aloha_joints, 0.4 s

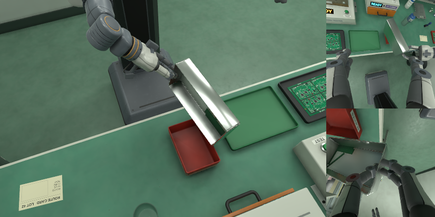R joints 4 88 68 43 -82 164, 577 -46 1026, 16 66 -73, -97 -4 -25, 0, tips 0 -9 146, 12 8 146, -12 5 145. L joints 14 116 26 25 -90 76, 560 187 1222, 49 -32 -81, -19 -95 26, 126, tips 0 75 145, 12 -74 147, -12 -74 147. Torso joints 715. Camera 1009 -219 1614, -48 15 -87, 34 94 -2
[0.240, 2.027, 0.026, 0.442, -1.569, 1.319, 1.00, 0.000, 0.075, 0.145, 0.012, -0.074, 0.147, -0.012, -0.074, 0.147, 0.077, 1.531, 0.068, 0.747, -1.428, 2.862, 0.00, 0.000, -0.009, 0.146, 0.012, 0.008, 0.146, -0.012, 0.005, 0.145, 0.715]

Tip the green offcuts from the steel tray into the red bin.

[0.240, 2.027, 0.026, 0.442, -1.568, 1.319, 1.00, 0.000, 0.075, 0.145, 0.012, -0.074, 0.147, -0.012, -0.074, 0.147, 0.120, 1.475, 0.060, 0.878, -1.403, 2.829, 0.00, 0.000, 0.019, 0.127, 0.012, -0.010, 0.138, -0.012, -0.012, 0.136, 0.715]
